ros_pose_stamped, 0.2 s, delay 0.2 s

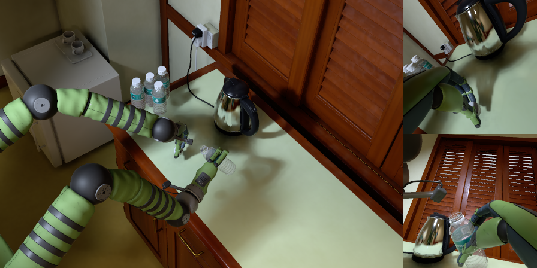R 857 -69 939, 74 45 -49, 59 -11 80, 49, tips 15 12 147, 23 77 144, 6 76 144. L 826 99 851, 0 1 -100, -81 -59 0, 29, tips 15 -20 147, 23 -63 144, 6 -64 144. Camera 161 -860 2317, 40 50 -76, 80 -60 3
right_pose: {position: {x: 0.8574, y: -0.0693, z: 0.9391}, orientation: {x: 0.568, y: 0.650, z: 0.481, w: 0.152}}
right_gripper: {position: 0.0490}
right_thumb: {thumb_x: 0.0153, thumb_y: 0.0122, thumb_z: 0.1467}
right_index: {index_x: 0.0228, index_y: 0.0768, index_z: 0.1442}
right_middle: {middle_x: 0.0058, middle_y: 0.0757, middle_z: 0.1443}
left_pose: {position: {x: 0.8264, y: 0.0986, z: 0.8508}, orientation: {x: -0.892, y: 0.452, z: 0.001, w: 0.003}}
left_gripper: {position: 0.0289}
left_thumb: {thumb_x: 0.0149, thumb_y: -0.0198, thumb_z: 0.1472}
left_index: {index_x: 0.0233, index_y: -0.0632, index_z: 0.1438}
left_middle: {middle_x: 0.0062, middle_y: -0.0642, middle_z: 0.1438}

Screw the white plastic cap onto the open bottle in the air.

right_pose: {position: {x: 0.8573, y: -0.0694, z: 0.9391}, orientation: {x: 0.568, y: 0.650, z: 0.481, w: 0.152}}
right_gripper: {position: 0.0337}
right_thumb: {thumb_x: 0.0164, thumb_y: 0.0309, thumb_z: 0.1473}
right_index: {index_x: 0.0212, index_y: 0.0585, index_z: 0.1399}
right_middle: {middle_x: 0.0054, middle_y: 0.0667, middle_z: 0.1415}
left_pose: {position: {x: 0.8121, y: 0.0759, z: 0.9612}, orientation: {x: -0.979, y: 0.193, z: -0.068, w: -0.012}}
left_gripper: {position: 0.0134}
left_thumb: {thumb_x: 0.0159, thumb_y: -0.0327, thumb_z: 0.1472}
left_index: {index_x: 0.0223, index_y: -0.0539, index_z: 0.1408}
left_middle: {middle_x: 0.0063, middle_y: -0.0590, middle_z: 0.1417}
